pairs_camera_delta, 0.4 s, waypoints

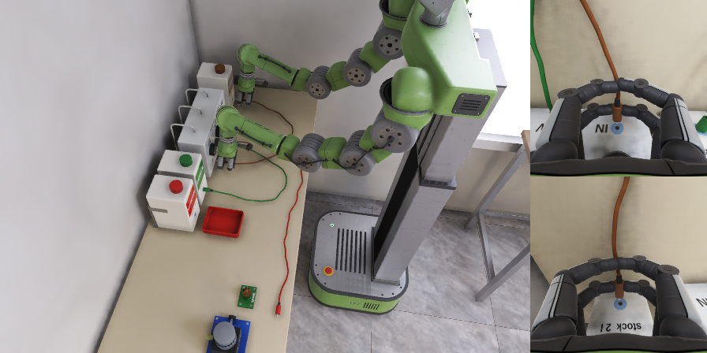R -86 -326 1783, -8 60 80, -17 78 -60, 0, tips 18 -5 129, 18 3 130, -18 12 129, -18 -11 129. L -144 -46 1568, -8 60 80, -17 78 -60, 0, tips 22 4 129, 18 -4 130, -18 -13 130, -18 10 129. Base. Camera 1242, -1 -61 -79

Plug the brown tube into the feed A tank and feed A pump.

R: position x=+0 y=+0 z=+0 rotation rx=-0.1 ry=+0.0 rz=+0.0 thumb thumb_x=+0 thumb_y=+25 thumb_z=-24 index index_x=+0 index_y=-36 index_z=-41 middle middle_x=+0 middle_y=-38 middle_z=-36 ring ring_x=+0 ring_y=+36 ring_z=-35 | L: position x=+0 y=+2 z=+0 rotation rx=+0.1 ry=-0.2 rz=+0.0 thumb thumb_x=-4 thumb_y=-26 thumb_z=-26 index index_x=+0 index_y=+38 index_z=-42 middle middle_x=+0 middle_y=+41 middle_z=-39 ring ring_x=+0 ring_y=-38 ring_z=-36 | base forward=+0 left=+0 turn_left=+0.0
